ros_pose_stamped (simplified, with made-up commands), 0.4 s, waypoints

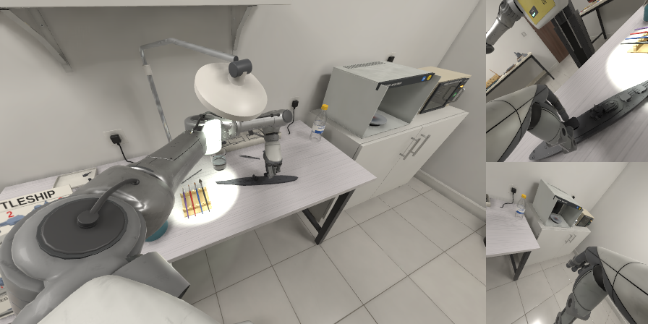R 603 -303 356, 0 0 -100, 100 0 0, 104, tips 9 -10 133, 25 112 135, 7 113 135, -11 113 131. L 670 282 44, 0 0 -100, 74 68 0, 4, tips 17 -37 122, 18 -65 123, 7 -48 74, -11 -45 66. Base. Head 34 41. Camera 126 47 628, 62 43 -66, 57 -82 0
right_pose: {position: {x: 0.6026, y: -0.3025, z: 0.3564}, orientation: {x: -0.707, y: -0.707, z: 0.001, w: 0.001}}
right_gripper: {position: 0.1037}
right_thumb: {thumb_x: 0.0088, thumb_y: -0.0100, thumb_z: 0.1331}
right_index: {index_x: 0.0249, index_y: 0.1122, index_z: 0.1349}
right_middle: {middle_x: 0.0065, middle_y: 0.1127, middle_z: 0.1353}
right_ring: {ring_x: -0.0114, ring_y: 0.1131, ring_z: 0.1313}
left_pose: {position: {x: 0.6696, y: 0.2822, z: 0.0443}, orientation: {x: 0.402, y: 0.916, z: -0.001, w: 0.000}}
left_gripper: {position: 0.0037}
left_thumb: {thumb_x: 0.0174, thumb_y: -0.0367, thumb_z: 0.1225}
left_index: {index_x: 0.0184, index_y: -0.0655, index_z: 0.1234}
left_middle: {middle_x: 0.0067, middle_y: -0.0477, middle_z: 0.0740}
left_ring: {ring_x: -0.0108, ring_y: -0.0447, ring_z: 0.0658}
base: {forward: 0.0000, left: 0.0000, turn_left: 0.000}
head: {pan: 0.602, tilt: 0.720}

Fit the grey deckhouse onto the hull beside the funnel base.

right_pose: {position: {x: 0.6027, y: -0.3024, z: 0.3564}, orientation: {x: -0.707, y: -0.707, z: 0.001, w: 0.001}}
left_pose: {position: {x: 0.6642, y: 0.2860, z: 0.0297}, orientation: {x: 0.402, y: 0.916, z: -0.001, w: 0.000}}
left_gripper: {position: 0.0000}
left_thumb: {thumb_x: 0.0173, thumb_y: -0.0401, thumb_z: 0.1215}
left_index: {index_x: 0.0183, index_y: -0.0630, index_z: 0.1222}
left_middle: {middle_x: 0.0067, middle_y: -0.0478, middle_z: 0.0739}
left_ring: {ring_x: -0.0108, ring_y: -0.0447, ring_z: 0.0657}
base: {forward: -0.0001, left: 0.0001, turn_left: 0.000}
